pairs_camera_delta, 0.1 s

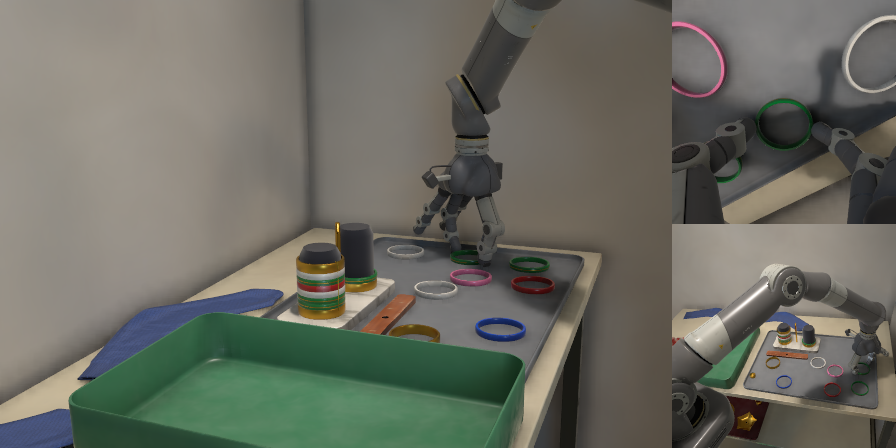R 244 43 1442, 2 97 25, -45 -22 87, 64, tips 0 -44 176, 30 125 157, 0 43 178, -30 124 158. Camera 433, -2 -97 -25

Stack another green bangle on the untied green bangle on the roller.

position x=+0 y=+3 z=+0 rotation rx=+0.1 ry=+0.0 rz=+0.1 grip=-15 thumb thumb_x=+0 thumb_y=+1 thumb_z=-1 index index_x=+0 index_y=-7 index_z=+6 middle middle_x=+0 middle_y=-6 middle_z=-1 ring ring_x=+0 ring_y=-7 ring_z=+6
